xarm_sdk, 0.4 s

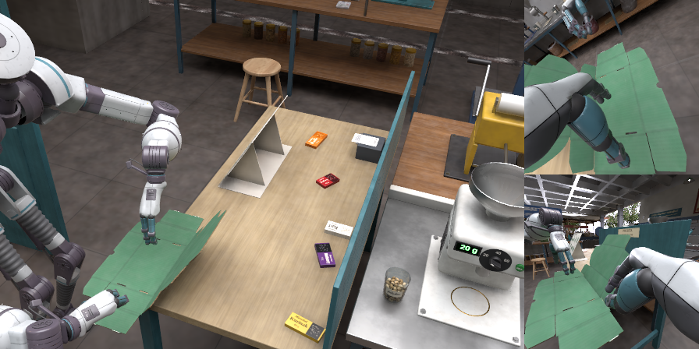R 659 -309 912, -19 66 -73, 67 63 40, 4, tips 21 46 153, 29 70 155, 6 71 155. L 575 66 879, -3 16 -99, -33 93 16, 119, tips 21 14 152, 30 -129 153, 6 -130 154. Base. Camera 1396 -1086 2135, -27 75 -60, 93 36 3
right.set_servo_cartesian([658.8, -308.6, 912.4, 151.5, -34.0, 150.1])
right.set_gripper_position(29)
right.move_thumb(21.0, 46.0, 152.7)
right.move_index(29.4, 70.2, 154.9)
right.move_middle(6.0, 70.5, 154.5)
left.set_servo_cartesian([574.8, 66.4, 878.7, 170.7, 1.6, -160.5])
left.set_gripper_position(850)
left.move_thumb(21.2, 14.2, 151.6)
left.move_index(30.0, -129.5, 153.4)
left.move_middle(5.6, -130.1, 153.9)
base.move(0.0, 0.0, 0.0)

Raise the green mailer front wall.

right.set_servo_cartesian([626.6, -305.3, 911.1, 148.1, -16.7, 152.9])
right.set_gripper_position(31)
right.move_thumb(21.4, 46.0, 153.2)
right.move_index(29.4, 70.2, 154.1)
right.move_middle(5.9, 69.8, 154.7)
left.set_servo_cartesian([600.2, 52.9, 859.4, 159.4, 0.4, -169.9])
left.move_thumb(20.5, 13.5, 151.9)
left.move_index(29.8, -130.3, 153.2)
left.move_middle(5.6, -130.0, 153.9)
base.move(-0.1, 0.0, 0.0)
